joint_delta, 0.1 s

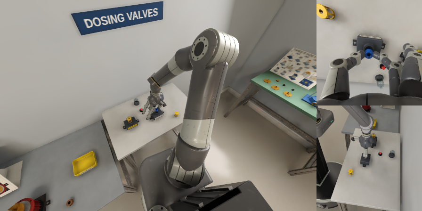R joints 41 32 40 120 -45 45 -95, 514 -51 90, 1 0 -100, -25 97 0, 19, tips 0 -23 175, 30 101 174, 0 19 178, -30 101 174. Torso joints 853. Camera 9 129 816, 58 -22 -79, -36 -93 0

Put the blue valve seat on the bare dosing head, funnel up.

R503497500504505502502486t500509497i500499501m500487495r500499501
